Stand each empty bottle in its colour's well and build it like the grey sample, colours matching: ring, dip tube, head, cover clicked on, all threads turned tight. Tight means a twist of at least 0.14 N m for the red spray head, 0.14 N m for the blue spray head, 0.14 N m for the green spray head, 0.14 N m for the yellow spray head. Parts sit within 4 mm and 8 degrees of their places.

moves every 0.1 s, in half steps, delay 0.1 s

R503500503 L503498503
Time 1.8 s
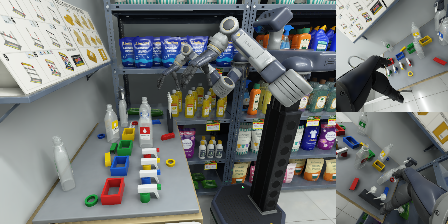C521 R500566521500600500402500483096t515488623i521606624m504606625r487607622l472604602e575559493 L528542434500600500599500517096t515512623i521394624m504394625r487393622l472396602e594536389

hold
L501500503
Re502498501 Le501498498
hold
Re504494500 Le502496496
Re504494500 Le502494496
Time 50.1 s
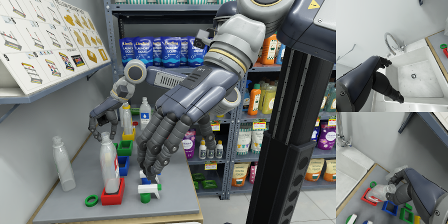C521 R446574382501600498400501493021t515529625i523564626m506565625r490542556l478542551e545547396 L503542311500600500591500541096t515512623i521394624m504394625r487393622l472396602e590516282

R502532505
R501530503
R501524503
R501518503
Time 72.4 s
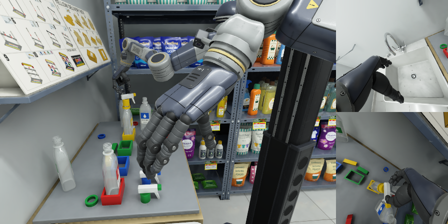C521 R438562493528596503404528492037t514521624i524573625m506573625r490540566l479539559e492524437 L503542311500600500591500541096t515512623i521394624m504394625r487393622l472396602e591516282

R504498495499398502500
R506500496500398500500
R507498499500398500500e493484547
R507498499500398500500
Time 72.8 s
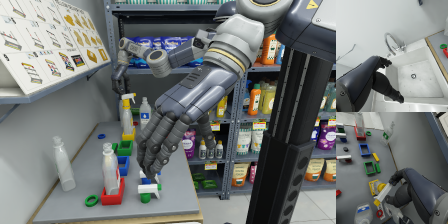C521 R438562493518596522438529427037t514521624i524573625m506573625r490541566l478539560e490522447 L503542311500600500591500541096t515512623i521394624m504394625r487393622l472396602e590516282

R507498499500398500500
R507500499498398499500
R507498499497398501500
R508498501499408502500e498486519
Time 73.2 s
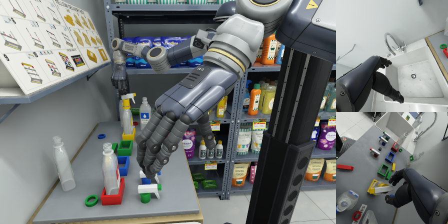C521 R438562493498596528507528404037t514521624i524573625m506573625r490541566l478539560e490519456 L503542311500600500591500541096t515512623i521394624m504394625r487393622l472396602e590516282

R508498501500424500500e498486510
R504498500500456500500
R504498500500484500500
hold
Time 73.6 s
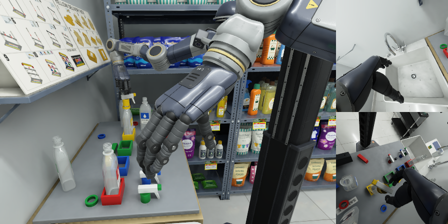C521 R438562493486596524549528417037t514521624i524573625m506573625r490541566l478539560e489517459 L502542311500600500591500541096t515512623i521394624m504394625r487393622l472396602e591516282

hold
R502516501500498500500t501504500i500497500m500496500
R502532501500494500500t501505500i500496500m500495500
R504534502500494500500i500496500m500495500
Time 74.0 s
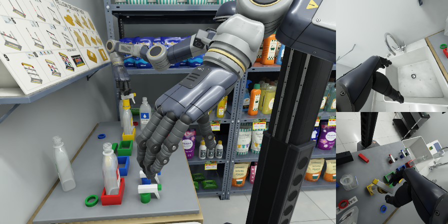C521 R438565493486596524550528418033t515523624i524571625m506571625r490541566l479539560e490517459 L503542311500600500591500541096t515512623i521394624m504394625r487393622l472396602e591516282

R502526501t500504500i500496500m500495500
R503516499t500504500i500496500m500495500
R504508500499504502500t500504500i500496500m500495500
R503502499499524502500t500504500i500496500m500495500
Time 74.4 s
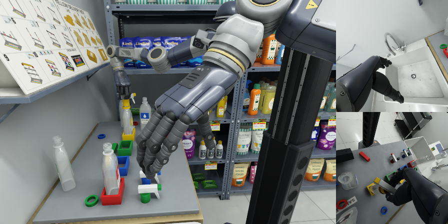C521 R438570494485596523552528419022t515528624i524566625m506564625r490541566l479539560e490519460 L502542311500600500591500541096t515512623i521394624m504394625r487393622l472396602e591516282

R501500498500548500500t500504500i500496500m500495500
R499500497500574500500t500499500m500499500
R498500499500594500500i500496500
R500500500500600500500i500496500e501514468
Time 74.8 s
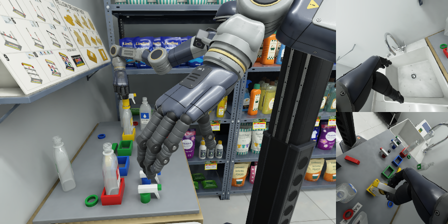C521 R438570493496596528513528405019t514528625i524561625m507562626r490541566l479539560e491521459 L503542311500600500591500541096t515512623i521394624m504394625r487393622l472396602e591516282

R499500502500602500500i500496500
R499500502500604500500i500496501
R499498502500604500500i500496501e503512451
R499498502500602500500t501507499i500498499m500497499
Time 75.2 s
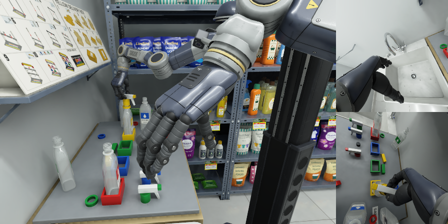C521 R438570494517596522442527423018t514526625i524557626m507562626r490541566l479539560e491524451 L503542311500600500591500541096t515512623i521394624m504394625r487393622l472396602e590516282

R500500504502602501500t503519495i499495496m499491496r500500497l500501498
R502500505503602499500t504529491i498490495m499487494l501500497e511510450
R503498503500602500500t504530489i497488494m499485493r500500497l501501497
R503498503500602500500i497486494r500500497l501501497
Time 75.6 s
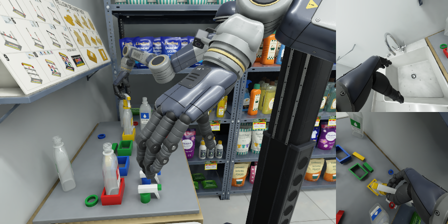C521 R438570494527596504405528486015t514530624i524557625m507562625r490541564l479539557e493527440 L502542311500600500591500541096t515512623i521394624m504394625r487393622l472396602e590516282

R505498504500602500500e509504458
R505498504500602500500r500500497l500500498
R504498502500602500500m498485493r500500497l500500498
R504498502501592498500
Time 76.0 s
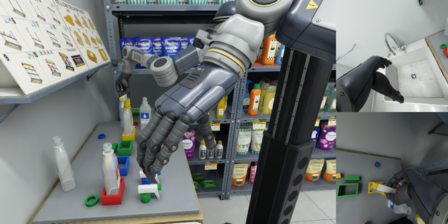C521 R438571494522596484422527556014t515530624i525557625m507561625r491541560l479540555e495528431 L503542311500600500591500541096t515512623i521394624m504394625r487393622l472396602e590516282

R504498502501578498500r499501497l500501498
R504498500498546499500
R504498500498516499500
Rr500501498l500501498
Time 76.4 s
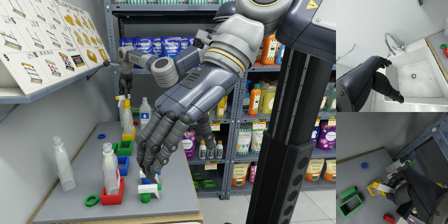C521 R438571494513596476455527585014t515530624i525557625m506561625r490541557l479541552e496528428 L502542311500600500591500541096t515512623i521394624m504394625r487393622l472396602e590516282

hold
Rt503525491i497487495m500486494r500501499
Rt501512497i498494498m500494498l500500501
R503496499t500499500i500501500m500501500r500499501
R503494499t500498500i500502500m499502500
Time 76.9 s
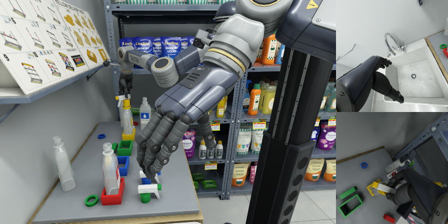C521 R438571494513596476456528585015t515529625i524557625m506561626r490542556l478542551e496528429 L503542311500600500591500541096t515512623i521394624m504394625r487393622l472396602e590516282

R502492501t500498500i500503500m499503500
R502484501t500497500i500503500m500504500e494486498
R502472501t500492500i500511500m500509500r500499502l500500501
R503466499499482502500t500493500i500512500r500501504l501498505
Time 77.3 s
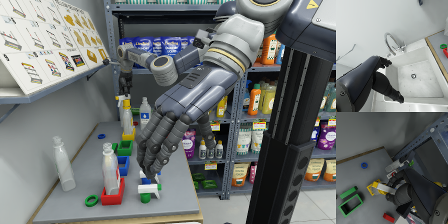C521 R438568494513596476455528585023t515526625i525561625m506566626r490541557l478542552e495527428 L503542311500600500591500541096t515512623i521394624m504394625r487393622l472396602e591516282

R503468499500460500500t500496500r500499505l501498503
R501478498500434500500i499504500m501502500l501497504
R499490497500412500500r500500502l500499504
R501498498500400500500r500500502e489492526
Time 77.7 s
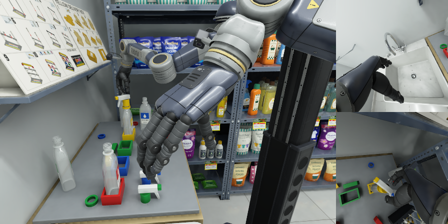C521 R438562493521596482427528563037t515520625i524572625m506573626r490540562l479539556e494524429 L503542311500600500591500541096t515512623i521394624m504394625r487393622l472396602e591516282

R501500498500396500500r500500502
R502500496500396500500r500500502
R503498497500396500500r500500502
R503498497499398502500r500500502e488488547
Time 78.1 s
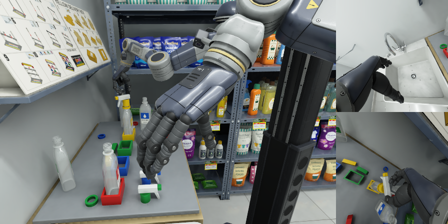C521 R438563494528596502404528494037t515520625i524572625m507573626r490540565l478539559e492523436 L503542311500600500591500541096t515512623i521394624m504394625r487393622l472396602e590516282

R505498498499398502500
R506500496500398500500
R506500496500398500500e493484547
R507498499500398500500
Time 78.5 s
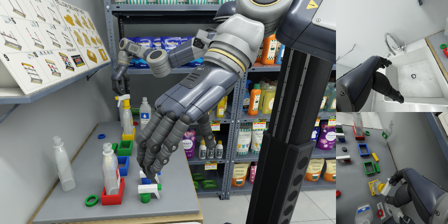C521 R438563493519596521436528428037t515520625i524572625m507573626r490540566l478539559e490522447 L503542311500600500591500541096t515512623i521394624m504394625r487393622l472396602e590516282

R507498499500398500500
R507500499500398500500
R508498501500398500500e497484532
R508498501498404499500e499482523
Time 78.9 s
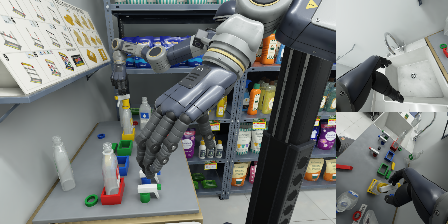C521 R438563494499596528505528404037t515520625i524572625m507573626r490540566l478539559e490519456 L503542311500600500591500541096t515512623i521394624m504394625r487393622l472396602e591516282

R506498501498416499500e499486517
R504498500499446502500
R504498500499478502500
hold
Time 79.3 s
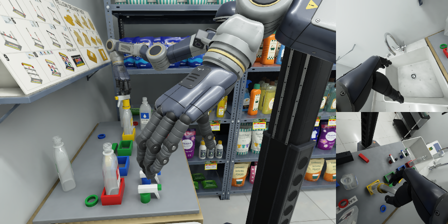C521 R438563494485596523551528419037t515520625i524572625m507573626r490540566l478539559e489517459 L502542311500600500591500541096t515512623i521394624m504394625r487393622l472396602e590516282

hold
R504516502500490500500t500503500i500499500m500497500
R504532502501480498500t500506500i500496500m500494500
R504534500t500506500
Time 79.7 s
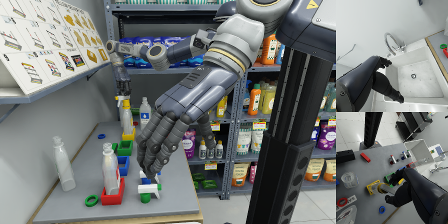C521 R438565494484596522556528422035t515522625i524572625m507571626r490540566l478539559e489517460 L503542311500600500591500541096t515512623i521394624m504394625r487393622l472396602e590516282

R503528499500496500500t500506500i500496500m500494500
R503516499t500505500i500496500m500494500
R504506500501504503500t500505499i500496500m500494499
R503500499501524503500t500505499i500495500m500494499
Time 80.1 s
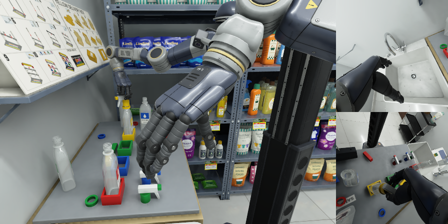C521 R438570494483596522559527424021t515529625i524566625m507563626r490540566l478539559e490519460 L502542311500600500591500541096t515512623i521394624m504394625r487393622l472396602e590516282

R502500496500548500500t501500500i500495500m500499500
R501498498500574500500t502510498i499496499m499495498r500500499
R500498500500594500500t503521493i499493497m499491496r500500497l501500497
R497500501500602500500t504530488i498489495m499487493e501508472
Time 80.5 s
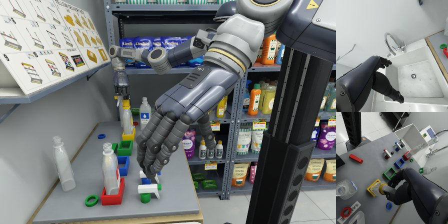C521 R438571494494596527522528407018t514530625i524564626m506561625r490540566l478539559e490520459 L503542311500600500591500541096t515512623i521394624m504394625r487393622l472396602e590516282

R497500501500602500500t504527489i498487495m499487494r500500497
R500498500500602500500t504527489i498485495m499486494r500500497l501501498
R499498502502602501500r500500497l501501498
R501498503502602501500r500500497l500500498e504512450
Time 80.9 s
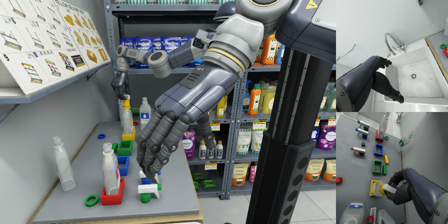C521 R438571494515596523450527418016t515532624i524565625m506561625r490540562l479540556e491523452 L502542311500600500591500541096t515512623i521394624m504394625r487393622l472396602e590516282

R501498503503602499500r500500497l500500498
R503500503501604498500
R503498503501604498500t502526489i498490497m500485493r500501498l500501498e509508449
R503498503501602498500
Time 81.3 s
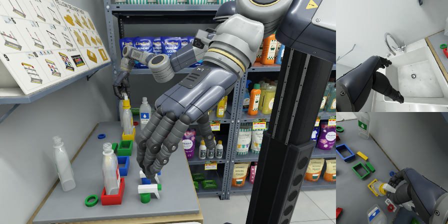C521 R438571494527596506407527477014t516533624i524561624m506561625r490540559l479540553e492526442 L502542311500600500591500541096t515512623i521394624m504394625r487393622l472396602e590516282

R503498503500602500500
R505500504501602498500r499501499l500501499
R506500502501600498500e509498465
R506498502500592500500
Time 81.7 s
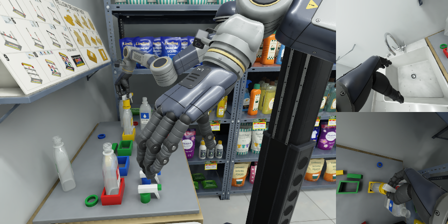C521 R438571494524596486417528548014t516532624i523561624m507561625r490541557l478541552e495528432 L503542311500600500591500541096t515512623i521394624m504394625r487393622l472396602e590516282

R504498502500578500500r500501499
R502498501501546498500
hold
R503498499498502499500
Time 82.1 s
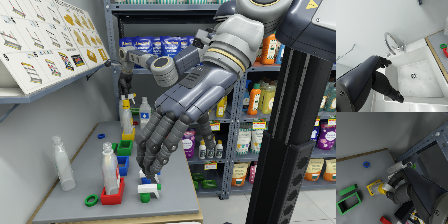C521 R438571494515596477447527580014t516533624i523561624m507561625r490542556l478542551e496528428 L502542311500600500591500541096t515512623i521394624m504394625r487393622l472396602e591516282

hold
Rt501526490r500501499
Rt500514496i499495499m499492497r500501500
R504496500t501500500i500499500m500499500r500499500
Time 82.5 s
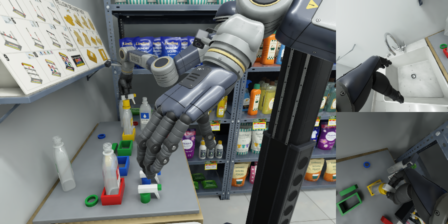C521 R438571494515596477447527580014t515532624i523561624m507561625r490543556l478542551e496528428 L503542311500600500591500541096t515512623i521394624m504394625r487393622l472396602e591516282

R503494499t500499500i500502500m500502500r500499500
R502494501t500498500i500503500m500503500
R502486501t500498500i500504500m500504500
R504474502t500492499i500508500m500508499r500499502l500499501
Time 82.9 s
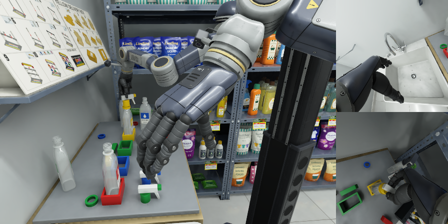C521 R438570494515596477447528580019t516530624i523564625m507564626r490542556l478542551e496527428 L503542311500600500591500541096t515512623i521394624m504394625r487393622l472396602e591516282

R502466501500488500500t500491500i500508501m500508500r500499504l500499504
R502468501500464500500m500506500l500499503
R501476498500438500500r500499506l501499505e490484509
R501488498500416500500l500500503
